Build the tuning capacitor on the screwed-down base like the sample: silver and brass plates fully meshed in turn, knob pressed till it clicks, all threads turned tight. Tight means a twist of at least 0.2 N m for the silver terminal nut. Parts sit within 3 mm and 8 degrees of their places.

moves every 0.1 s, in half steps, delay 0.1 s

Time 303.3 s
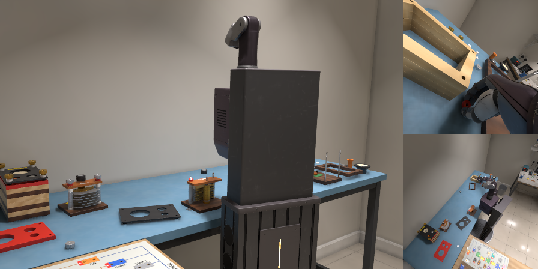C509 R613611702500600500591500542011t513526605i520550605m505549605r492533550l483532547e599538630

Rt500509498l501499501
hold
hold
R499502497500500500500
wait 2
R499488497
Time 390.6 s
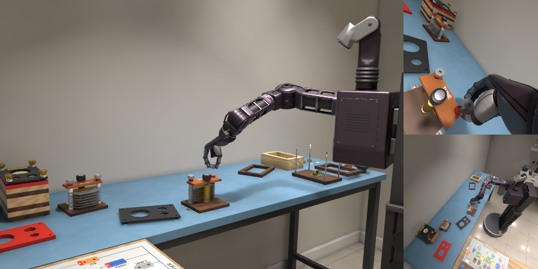C509 R509580586500600500417500556018t513523604i520552605m506554605r492534550l483531548e580516613

R502500499
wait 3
R502500499
R503500498
hold
R502498499
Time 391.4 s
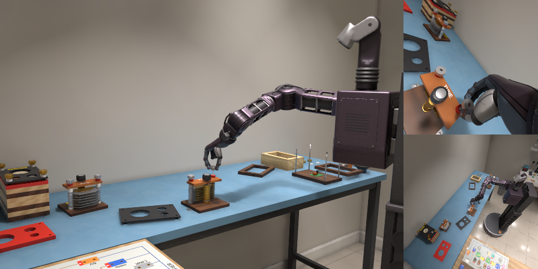C509 R509580587500600500417500556018t513523604i520552605m506554605r492534550l483531548e580516613

hold
hold
R501508497
R501516497
R501520497
R501518497
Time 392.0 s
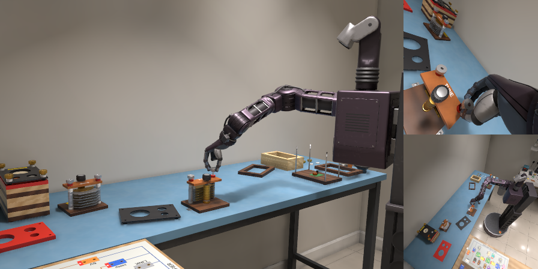C509 R509583587500600500417500556018t513523604i520552605m506554605r492534550l483531548e580518613

hold
hold
R502500499
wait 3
Rt500505499i500498499m500497499
Rt500501500i500499500m500499500
Rt500498500i500502500m500502500
Rt500496500i500504500m500504500
Rt500495500i500505500m500505500
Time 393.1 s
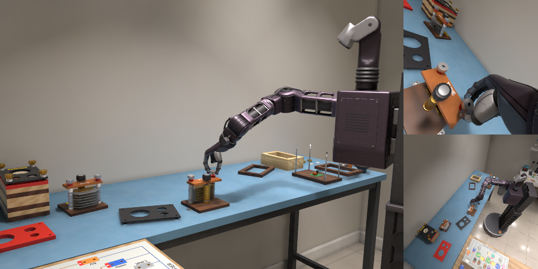C509 R509585587500600500417500556022t513520605i521554605m506556605r492534550l483531548e580519613

Rt500497500
Rt500499500i500504500r500500502l500501501
Ri499503500l499501501
Rt499501500
Rr500500502
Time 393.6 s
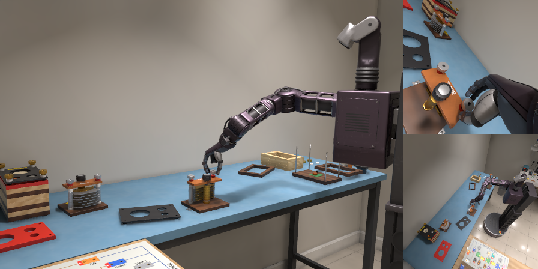C509 R509585587500600500417500556029t513518605i520560605m506560605r492534551l482532549e580519613

R508498507l500501501
R520496523
R522496527r499500502
R513496515
hold
Rr500500502
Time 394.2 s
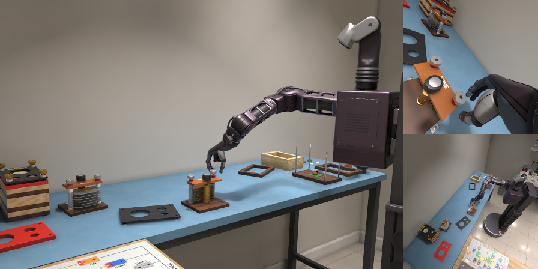C509 R512584591500600500417500556029t512518605i520560605m506560605r491534554l482533550e583518618

Rr500500501
hold
R499500498
R488500507
R475500512
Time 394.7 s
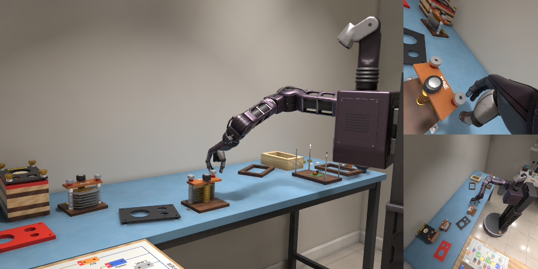C509 R511584592500600500417500556029t512518605i520560605m506560605r491534555l482533550e583519617

R469498494e483504478
R473498472e477498467
R474498457t501500500e475506464
R478500453e477518467
R506498446t513504501e489514485
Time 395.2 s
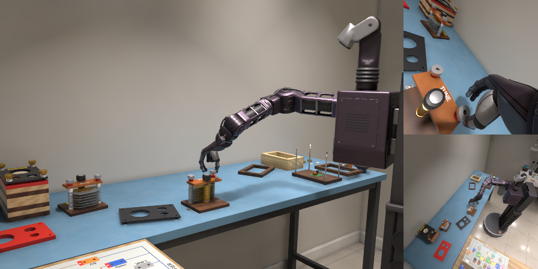C509 R505584587500600500417500556037t503511604i520560605m506560605r491534555l482533550e578521610

R538498453t513510500e502494503
R549500489t504504500e515488523
R540500523t499501500e524490535
R532502541m498496499e529494539
R528502546t498499500m497489498e527496535
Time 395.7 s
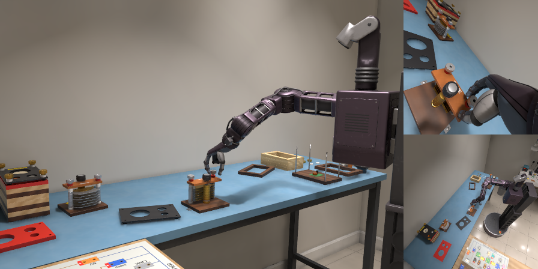C509 R512584585499600500417499555036t514519605i522565606m507569607r491534555l482533550e581519615

R500502546i498494499m497487497e512504516
R467500539i498490499m499495499e496516497
R454500508i499496499m500501500e485520481
R462502478i500499500e475516468
R470498459i500501501
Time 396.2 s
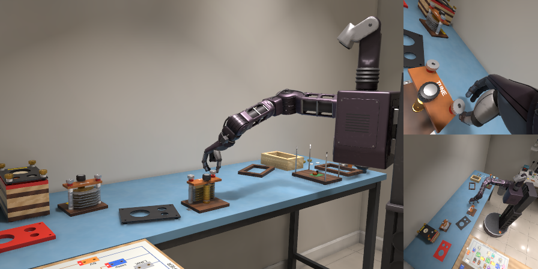C509 R507584591500600500417500556031t507515604i520559605m505559605r491534555l482533550e581522614

R478498453t507503500i500501500
R506498449t513508500i500501500
R537500456t511512499
R548500487t502504500e513478518
R540498521t499500500e520476528
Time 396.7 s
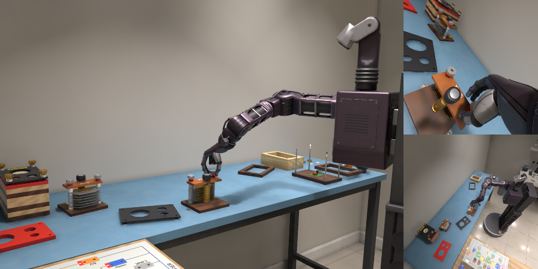C509 R510584581499600500417499555030t515520604i520560605m506565606r491534555l482533550e579520612

R534500540t497498500m499495499e523486533
R529502543499502498500m497488498e527496535
R500502546t499499500i498494499m498487497e512504516
R465500540i498490499m500495499e496518497
R453498510m500501500
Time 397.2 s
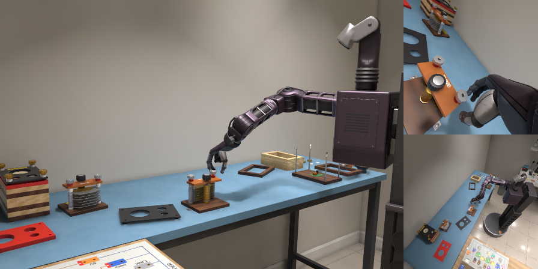C509 R511584592500600500417500556028t513518604i520560605m505557604r491534555l482533550e583520617

R462502478i500499500
R470500459i500501500m500502501
R478500453t507503501
R506500446t513507501e488512484
R536500454t512512500e501490502
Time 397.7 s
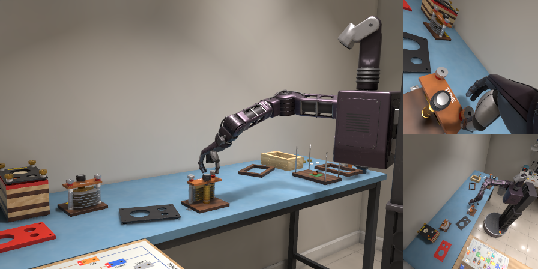C509 R506584583500600500417500556032t511515605i520560605m505560605r491534555l482533550e578523610

R547498490t503504500e512470516
R540498521t499500500
R536500539
R530500545t498499500m498489498
R500500548i498494500m499487497
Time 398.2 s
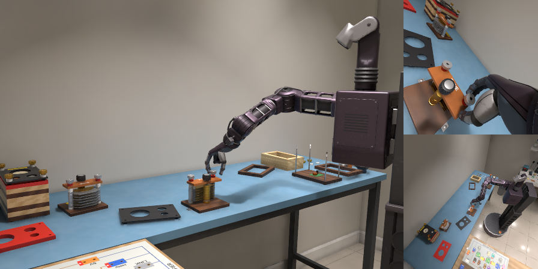C509 R514584587500600500417500556034t513519605i522569606m505563606r491534555l482533550e583519617

R465500540i497489500m500495499
R454500508i499496500m500500499
R461502476i500499500m500502501
R470500459i501501500
R478498453t507503500e477520467
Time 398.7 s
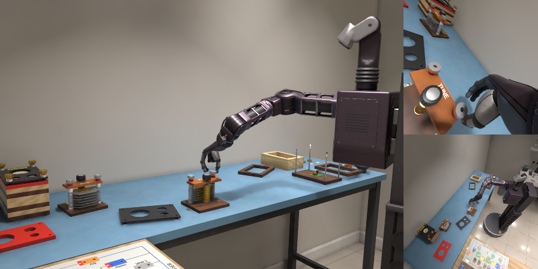C509 R506585589501600500417501556034t501513604i520559606m505560605r491534555l482533550e580522613

R506498446t514506501i500501500e488510484
R536500454t513512500e501488502
R547500490t503504500e512470516
R540498521t499501500e520476528
R534500540t497499500e528488537
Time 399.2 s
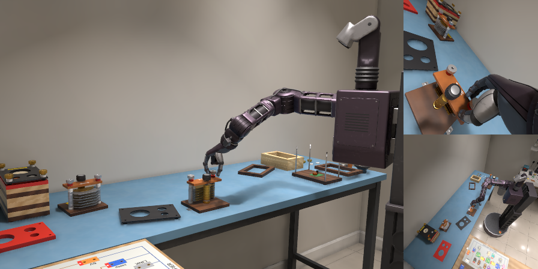C509 R511584582499600500417499555033t515520605i520560606m507570607r491534555l482533550e580519613

R529500543m498489498e527494535
R500500546t499499500i498494499m499487497e512502516
R464500538i498490499m500496499e496518497
R452500509m500501500
R462502478i500499500
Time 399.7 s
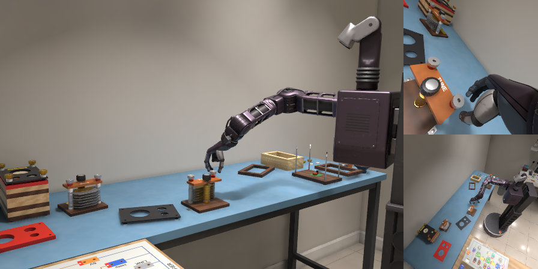C509 R508585592500600500417500556028t512518605i520559605m505558605r491534555l482533550e582521616

R470500459i500501500
R478498453t507503500
R506498446t514506501
R535500453t515512500
R546500488t504504500e513478518
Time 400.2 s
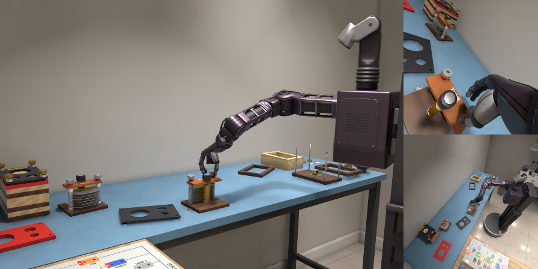C509 R507585582500600500417500556030t513517605i520560605m505560605r491534555l482533550e578522610

R540498521t499500500e520476528
R536500540e527482535
R532502541m497489498
R513500536t499499500m498487497
R490500526i497489499m500496499
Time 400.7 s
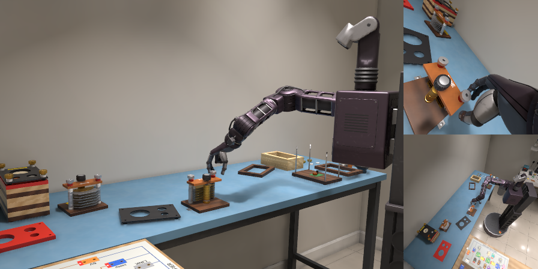C509 R514585589500600500417500556031t513519605i521564606m505559605r491534555l482533550e583518618

R484500512t499500500i499493499m501500500
R489500501i500498500m501502501
Ri500501500
hold
R500498500
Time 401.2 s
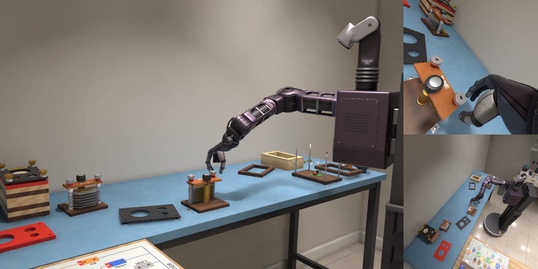C509 R512585591500600500417500556028t513518605i520559605m506560605r491534555l482533550e583519617

R488498507
R475500512
R469500494
R473500472
R474498457
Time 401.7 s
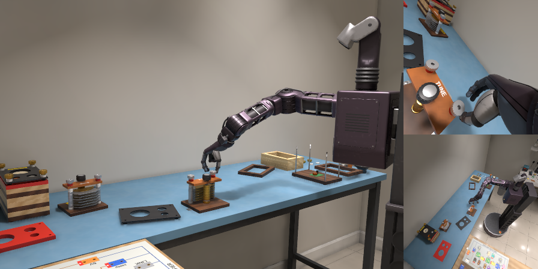C509 R507585591500600500417500556030t506517604i519560605m506560605r491534555l482533550e580520614

R477498451t508502500
R506498446t513505501
R537500456t513510500
R549500489t503504500
R540498521t499501500
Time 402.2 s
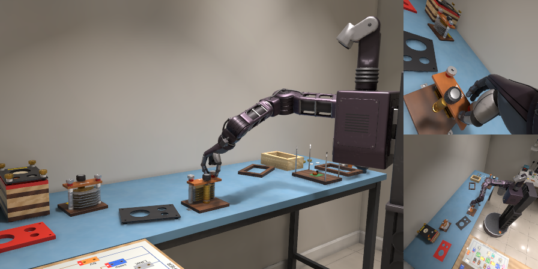C509 R510585581500600500417500556030t516519605i519560605m507564606r491534555l482533550e579520612

R534500540t497499500m498496499
R530502545m497489498
R500502546m498488497
R464500538i498490499m499496499
R452500509i500496500m500501500
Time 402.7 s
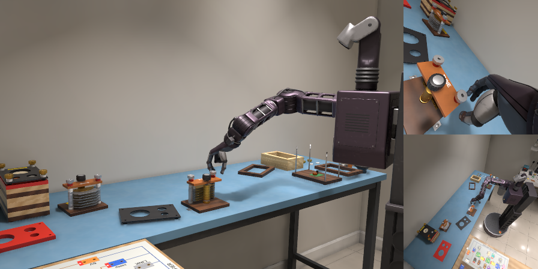C509 R511585592500600500417500556028t513519605i520560605m505558604r491534555l482533550e583521617

R462500478i500499500
R472500458i500501500
R478500453t507503500i500501500e477520467
R506500446t514507501
R536500454t514512500
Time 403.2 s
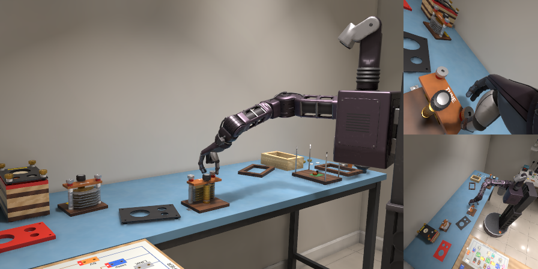C509 R506585584500600500417500556032t511515605i520560605m505560605r491534555l482533550e578524610

R548500487t504504500e512468516
R540498521t499500500
R534500540t497499500
R530500545m497489498
R500500546m498487498
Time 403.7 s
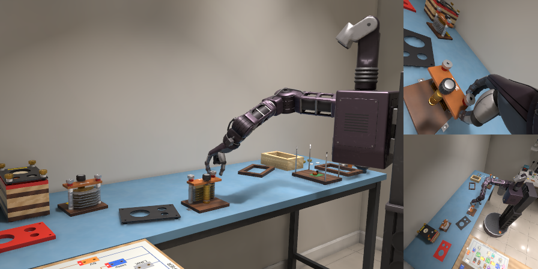C509 R514585587500600500417500556034t513519604i522568606m505563606r491534555l482533550e583520617

R465500540t499499500i498490499m500495499
R452500509m501500500
R461500476i500499500
R470500459i500501500
R478500453t507503500e478520469
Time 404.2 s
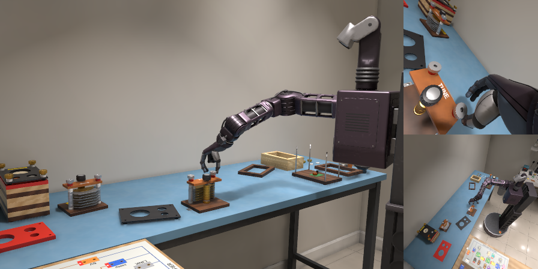C509 R506585589501600500417501556034t501513604i520559605m506559605r491534555l482533550e580523613

R506498446t514507501m500501500e488514484
R536500454t514512500e504488503
R547500490t504504500e513470518
R540498523t499500500e521474529
R533500539t497499500
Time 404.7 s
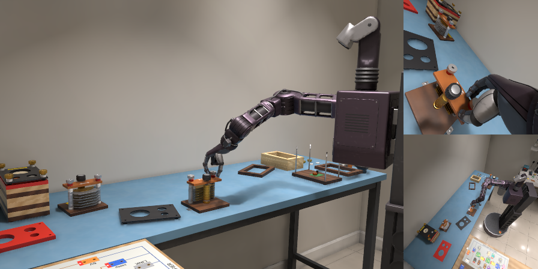C509 R511585583499600500417500555033t515520604i520560605m508569606r491534555l482533550e580520614

R529500543m497489498
R501500547i498495500m497487498
R466498542i497490499m499494499
R452500509m500500501
R461502476i500499500
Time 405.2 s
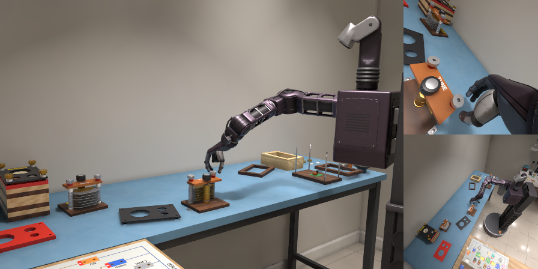C509 R508585592500600500417500556027t512519604i519559605m505558605r491534555l482533550e582521616

R472500458
R478498453t507502501m500501500e477520467
R505498444t515504501i500501500
R534498446t519510501
R545500486t507506500e512470516
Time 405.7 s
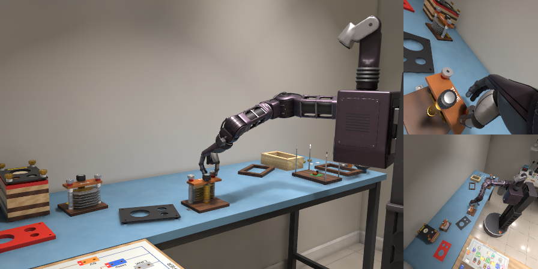C509 R508585581500600500417500556029t514518605i520560605m505560605r491534555l482533550e578524611

R540498523t500501500e520466528
R535500542t497499500
R533500546m497490498
R514500542t498499500m498487497
R494500531i496490499
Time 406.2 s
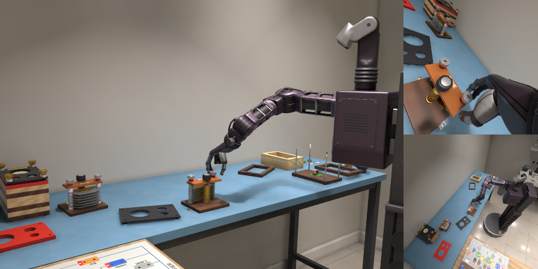C509 R514585589500600500417500556031t513519604i521565606m505560605r491534555l482533550e584519618

R486500512i498493499m500499500
Ri500498500m500502501
R497500499i501501500
hold
R502498499498500501500t500497500i500503500m500503500
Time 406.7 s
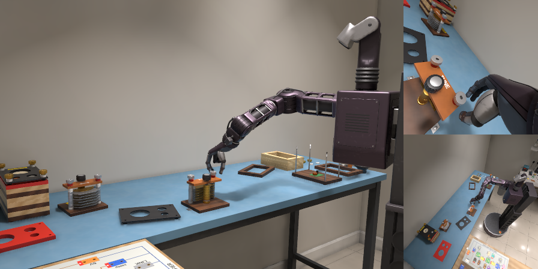C509 R512585591500600500417500556029t513519605i520560605m505560605r491534555l482533550e583520618

R499500494490492506500
R495502491476482511500t500498500i500502500
R492502491462472519500e544528549
R494502490454466524500e549532550
R494502490457470522500e543532540
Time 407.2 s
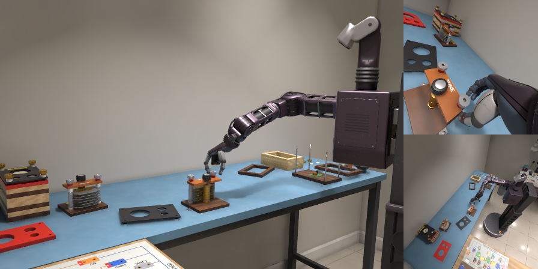C509 R510586588491596475408502540034t513516605i520562605m505563605r491534555l482533550e591525626

R493502492468478516500e530532525
R495500496483488510500e513518511
R498498497
hold
hold
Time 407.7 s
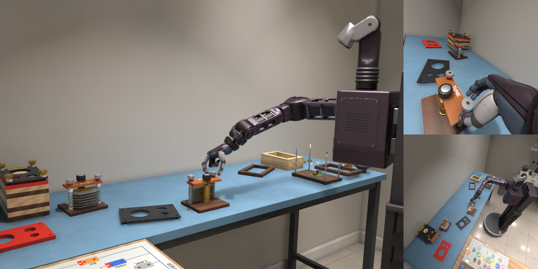C509 R509586587487590459405500530034t513516605i520562605m505563605r491534555l482533550e595529630

R501500497t500506500i500496500m500495500
hold
Ri500496500m500495500
Rt500505500i500496500m500495500
Rt500499500i500496500m500495500
Rt500499500i500496500m500495500
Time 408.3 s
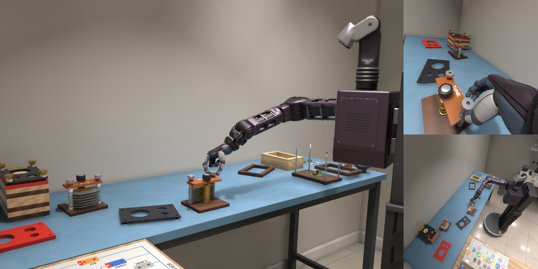C509 R509586587487590459405500530023t513521605i520558605m505557605r491534555l482533550e595529630

R501498497i500496500m500500499
R501498497500504500500i500495500m500500499
R504500495501524497500t500502500i499500500m500498499
R506500494501546497500t502523493i498491497m500488496r500500499l500500499
R504498495500558500500t505539481i497482492m499480491r500500497l500500498
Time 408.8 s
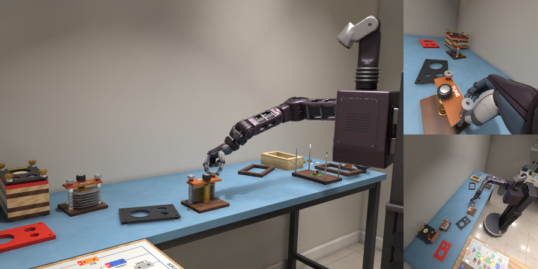C509 R510586587484591461409501541021t513521605i520555606m505556605r491534555l482533550e594531629

R504498495501560502500t508548466i496472486m499472483l501500498
R503498496501560502500t509544470i496474487m500474484l501500498
R501496497501562502500t508537478i496476489m503479488r500500498l501501498e464504465
R501496497500562500500t509535480i495477489m502479488r500500498e456478458
R500496500502556499500t511538476i495475487m501476485r500500498l500500498e454460455
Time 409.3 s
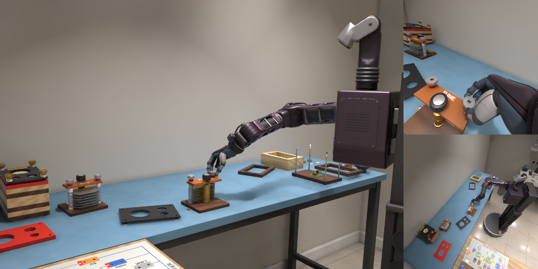C509 R510586586465590475443501582013t508528603i521554605m503553606r492534552l483533547e587533622

R501496502503536501500t514541472i495472486m501473483r500500498l500500498
Rt516543469i494472485m501472481r500500498
Rr500501498l500500498
Rt517542469m500471480r500501498l500501498
Rt514535480i495478490m500477487l500501499
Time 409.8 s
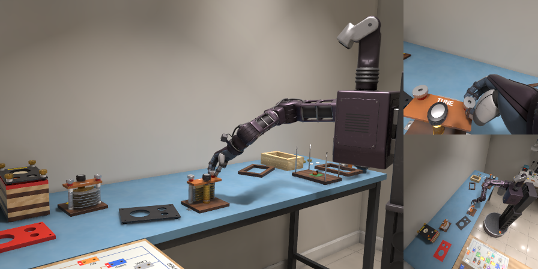C509 R510586586461590483461501592012t505529602i521553605m504554606r492534548l482534544e583531618

Rt505513496i498492498m500491497r500500501l500500501e496486497
R502498503t500499500i500501500m500501500
Rt500497500i499503500m499503500e495482496
R502498503502496499500t500496500i499505500m500505499r500499500
R499498503502468499500t504490501i499511499m501510498r500500502l500500501
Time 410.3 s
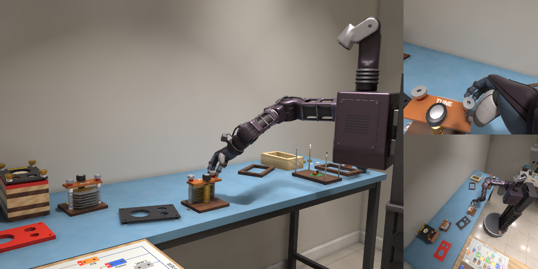C509 R510586587461591483460500592020t505524603i521556606m503557607r492534549l482534545e583527617

R499500503500438500500t507489502i499508500m501507499r500500502l500500503
R499500503500422500500t507491502i499504500r500501504
R499500503500418500500t504497501m501500500l500500501e540484542
R497502499500420500500t502501500m501499500r500501503l500500501
R497500499500424500500r500500502l500500501
